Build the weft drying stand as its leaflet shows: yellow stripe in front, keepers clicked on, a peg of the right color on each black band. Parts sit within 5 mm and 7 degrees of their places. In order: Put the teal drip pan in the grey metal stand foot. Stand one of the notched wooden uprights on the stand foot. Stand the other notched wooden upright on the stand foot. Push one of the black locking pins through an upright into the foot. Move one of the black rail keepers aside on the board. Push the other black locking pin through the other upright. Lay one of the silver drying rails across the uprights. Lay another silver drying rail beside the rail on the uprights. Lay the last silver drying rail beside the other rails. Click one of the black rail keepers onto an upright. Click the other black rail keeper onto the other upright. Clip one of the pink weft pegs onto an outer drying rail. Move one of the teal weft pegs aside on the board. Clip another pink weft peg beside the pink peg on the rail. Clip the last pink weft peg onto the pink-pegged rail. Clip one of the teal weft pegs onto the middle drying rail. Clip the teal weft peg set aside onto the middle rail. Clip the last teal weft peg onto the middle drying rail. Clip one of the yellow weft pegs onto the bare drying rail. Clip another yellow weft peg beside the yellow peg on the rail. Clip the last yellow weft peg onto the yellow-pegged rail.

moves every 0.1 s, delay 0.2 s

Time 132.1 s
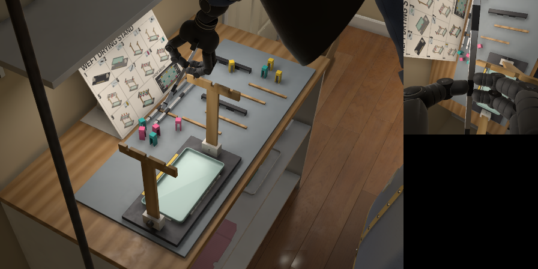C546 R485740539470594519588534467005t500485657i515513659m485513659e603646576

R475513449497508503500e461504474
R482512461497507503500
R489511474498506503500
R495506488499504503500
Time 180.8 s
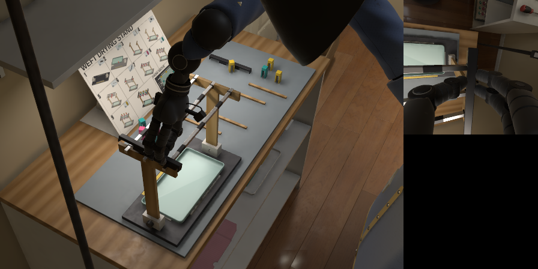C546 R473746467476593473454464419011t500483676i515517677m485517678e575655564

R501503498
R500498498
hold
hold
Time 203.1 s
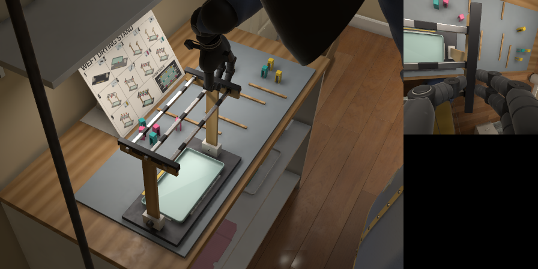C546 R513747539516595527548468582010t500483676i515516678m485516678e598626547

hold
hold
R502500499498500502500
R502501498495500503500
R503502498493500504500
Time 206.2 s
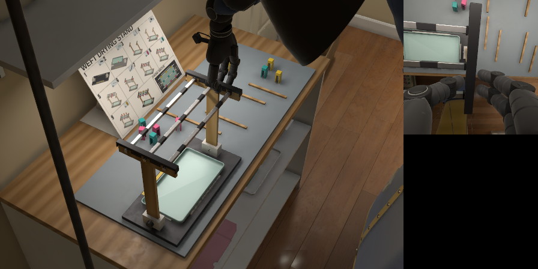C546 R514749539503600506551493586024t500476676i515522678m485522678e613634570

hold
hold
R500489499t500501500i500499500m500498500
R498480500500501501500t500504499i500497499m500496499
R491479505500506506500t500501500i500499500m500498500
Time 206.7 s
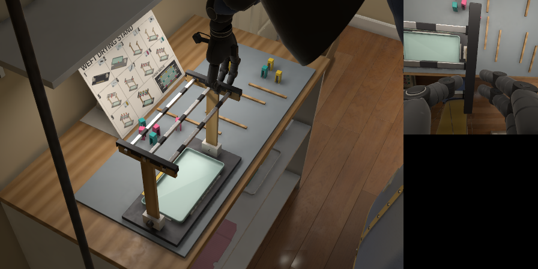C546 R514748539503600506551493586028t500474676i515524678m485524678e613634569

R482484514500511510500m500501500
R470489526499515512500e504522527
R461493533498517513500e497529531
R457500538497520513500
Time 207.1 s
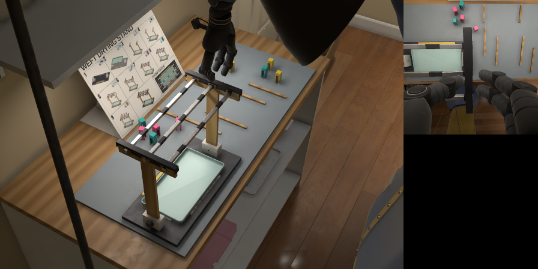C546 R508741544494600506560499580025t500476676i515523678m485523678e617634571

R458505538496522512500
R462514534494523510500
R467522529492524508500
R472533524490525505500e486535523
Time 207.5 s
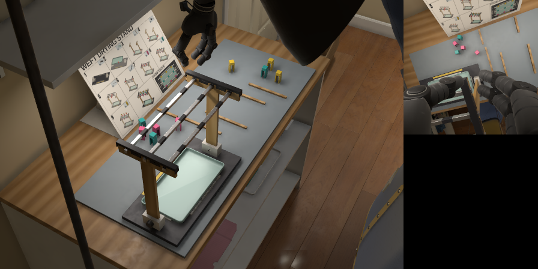C546 R488743562478598503582517554026t500476676i515523678m485524678e613648584

R476541518488526503500e484537522
R482548512488526500500e483540521
R488552507488525498500e482542520
R493555503487525495500e482542518
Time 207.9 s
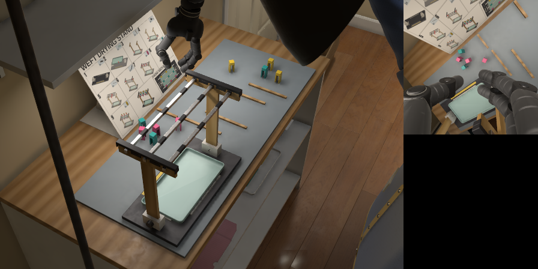C546 R478757570475597497594525522026t500476676i515523678m485524678e609659591

R497557502487524493500e481543516
R501559500487523491500e480544513
R504560499487522489500e480546512
R505557499489520489500e480542509
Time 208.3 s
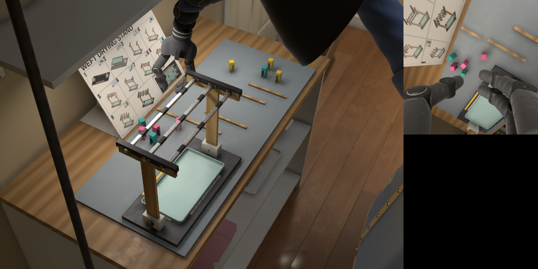C546 R476781572481597486597517483026t500476676i515523678m485524678e601675598

R506552499490517489500e481538506
R505540498492513491500
R503527498495509494500
R501512499498505497500
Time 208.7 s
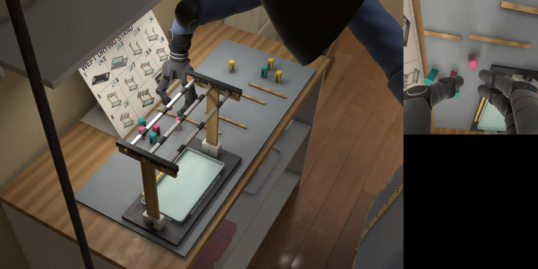C546 R478805572492596474589495455026t500476676i515523678m485524678e593692601

hold
hold
hold
hold
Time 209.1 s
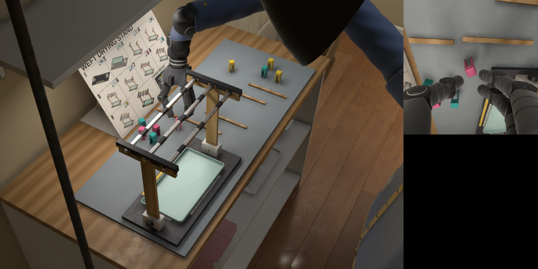C546 R478811572494596471586490450026t500476676i515523678m485524678e591698602

R501507499500499500500
R502515499499498501500
R502517499
R502512499500499500500
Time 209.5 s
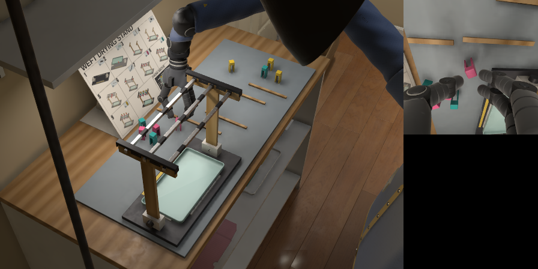C546 R478814572494595471587490451026t500476676i515523678m485524678e590700603

R501505498
hold
hold
hold
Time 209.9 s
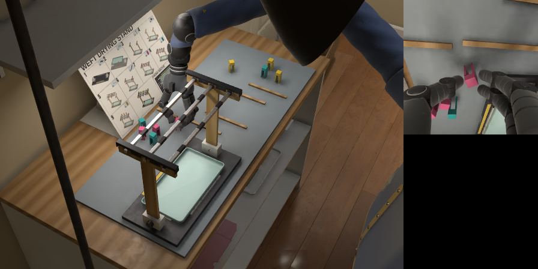C546 R478818572495595470587490452026t500476676i515523678m485524678e590702603

Rt500503500i500496500m500496500
Rt500504500m500495500
Ri500495500m500495500
Rt500504501i500495500m500495500
Rt500504501i500495500m500495500
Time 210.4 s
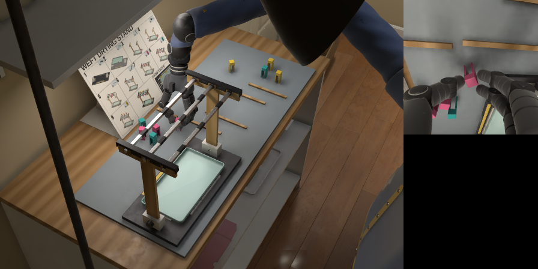C546 R478818572494595470587490452018t500479676i515520678m485520678e590702603

Rt500504500i500495500m500495500
Rt500499500i500501500m500495500
Rm500495500
Rm500495500
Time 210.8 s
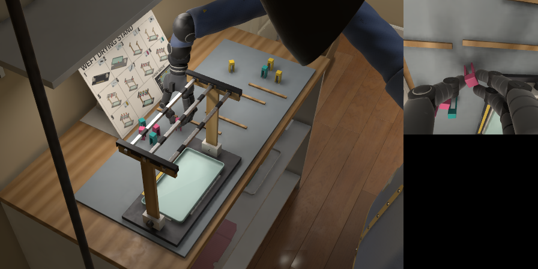C546 R478818572494595470587490452012t500481677i515517679m485515678e590701603

Rm500495500
Rt500504499i500497499m500499499
Rt500508497i500494498m500497498
Rt500512496i500491497m500494497
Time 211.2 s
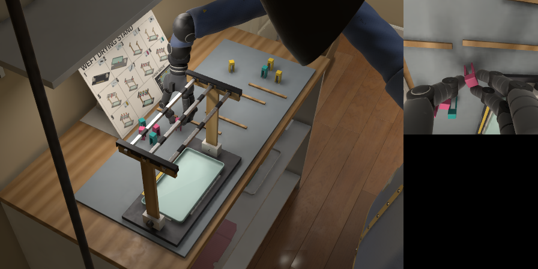C546 R478818572494595470587490452012t500480677i515519678m485509678e590702603

Ri500490497
hold
Ri500488496
hold
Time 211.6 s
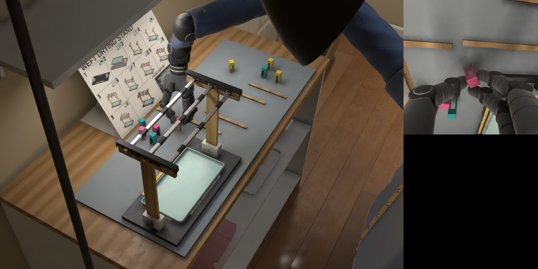C546 R478818572494595470587490452005t500484676i515518678m485505676e590702603

Rt500508497
hold
R500497499
R499487499501501502500
R495476498503502505500
R486463496505504509500
R477456493506507511500e510484500
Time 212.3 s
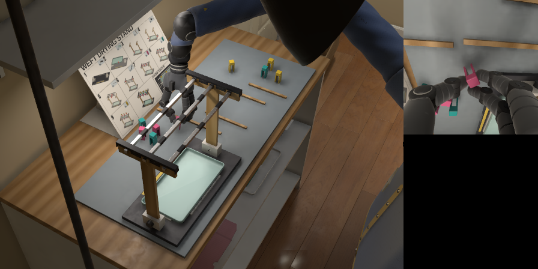C546 R477813572491596472587494450005t500484676i515518678m485505676e592699604

R472447488507509512500e507479496
R474444483506510511500e503479494
R479441479504511507500e500478491
R484439476501511504500e496475487
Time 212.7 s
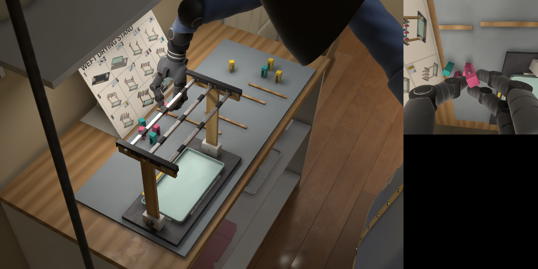C546 R467795569475595482581510442004t500484676i515518678m485504676e595693603

R492440473499510500500
R500440472497509497500
R510441471496509495500
R519445471495508492500i500487495e500474485
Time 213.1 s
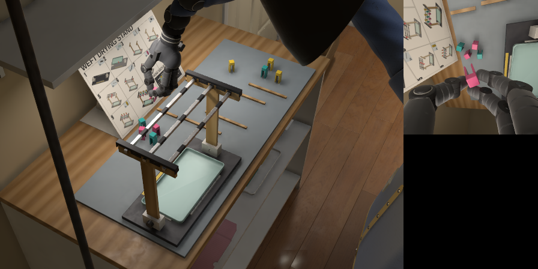C546 R462767558469594487569513429004t500484676i515518678m485504676e594679596

R528448470494508490500e501473485
R533453468493507488500e503474485
R535461467493506487500e505468481
R533471469493505487500e507462476
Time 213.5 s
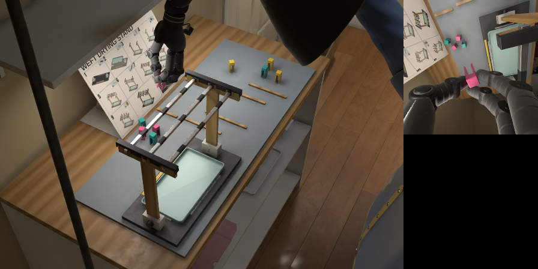C546 R471748548477596483562501421004t500484676i515518678m485504676e596670592

R525483477494505488500e502473480
R517492485495504489500e496485485
R508498493496502493500e494494492
hold
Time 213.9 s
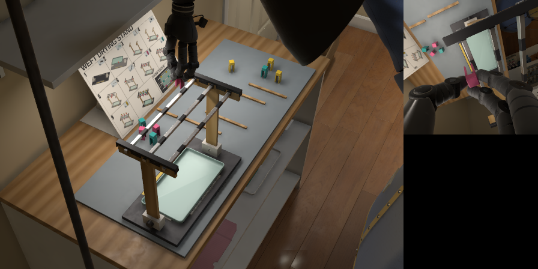C546 R484737536493597475553483417004t500484676i515518678m485504676e599655583

R502500498
hold
hold
hold
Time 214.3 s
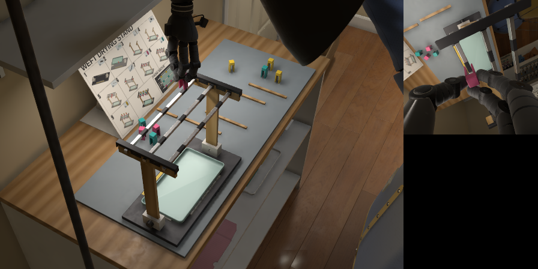C546 R484738535495596473553480417004t500484676i515518678m485504676e599655582

hold
hold
R500500499
hold
hold
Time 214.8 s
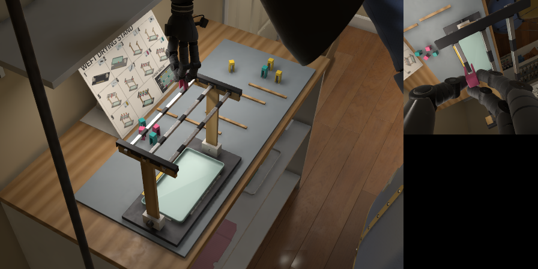C546 R484738535495596473553480418004t500484676i515518678m485504676e598655582

R501499498
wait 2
R501499498
R501501498501500501500
R501502497502500502500
R500502497502500502500
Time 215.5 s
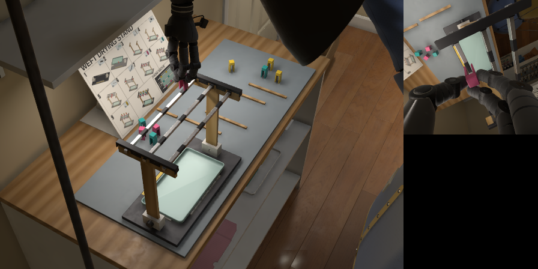C546 R484738535495596473553480418004t500484676i515518678m485504676e599655583

R500502498502500502500
R501503498
R501503498t500507498i500486495
R501503499
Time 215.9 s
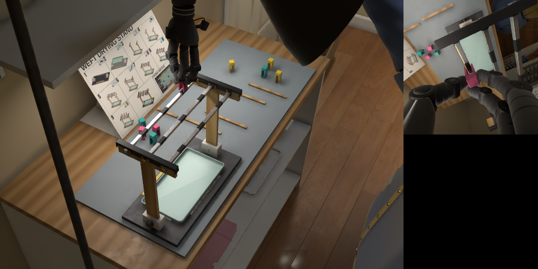C546 R484740535492597476553484417004t500484676i515518678m485504676e599655583

R500503499
R501504499
R501504498
R501504498
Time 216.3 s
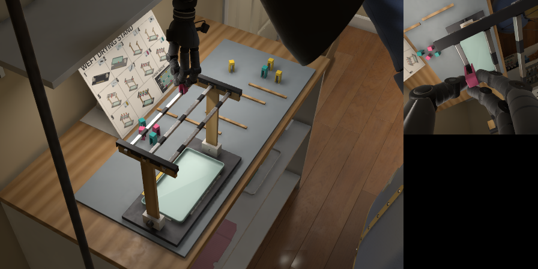C546 R484742535492597476553484417004t500484676i515517678m485504676e599656584

R501504498t500508497m500500501
R501505498
R501505498
R501505499
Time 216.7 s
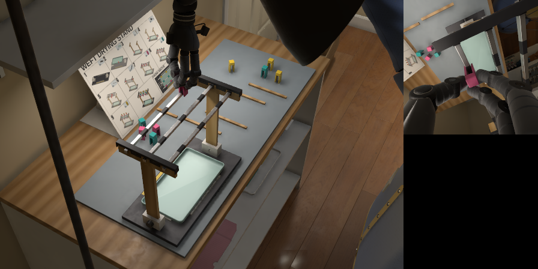C546 R484744535492597476553484417004t500484676i515517678m485504676e599658585

R501504499
R501504498
R500504498
R500505498
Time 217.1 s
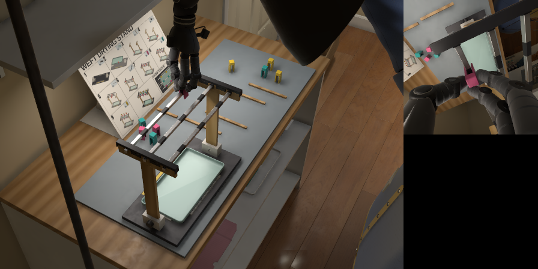C546 R484747535492597476553484417005t500484676i515517678m485504677e599659586

R501503498
R501498499
hold
R500498498
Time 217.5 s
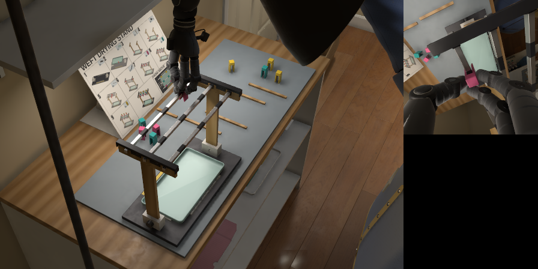C546 R484749535492597476553484417004t500484676i515517678m485503676e598660587

hold
hold
hold
Rt500507497i500488495m500501499
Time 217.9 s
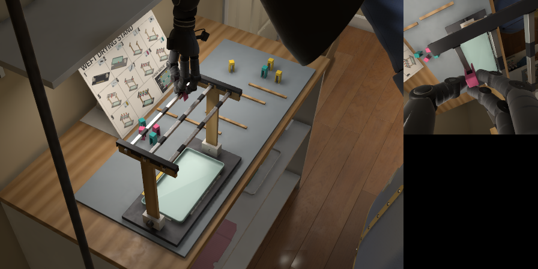C546 R484748535492597476553484417004t500484676i515517678m485503676e598660586

Rt500503499i500494498m500501500
Rt500499500i500501500
Rt500498500i500502500m500501501
Rt500497500i500503500m500503500
Rt500496500i500503500m500505500
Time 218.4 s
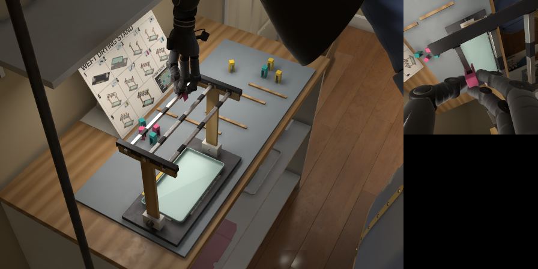C546 R484748535492597476553484417006t500483677i515519678m485504676e598660586

Rt500492500i500508500m500516501
Rt500495500i500505500m500519502
Rm500520502
Rm500518502
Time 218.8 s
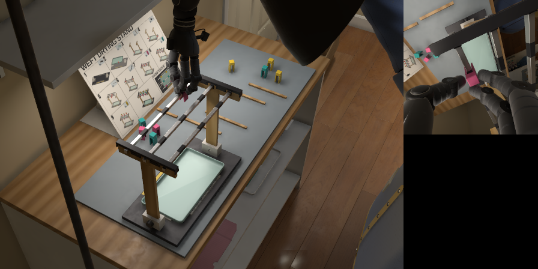C546 R484748535492597476553484417015t500478677i515523678m485508676e598660586

R501500498i500498499m500513502
Ri500497500m500500501
Rm500495501
Ri500498500m500494500
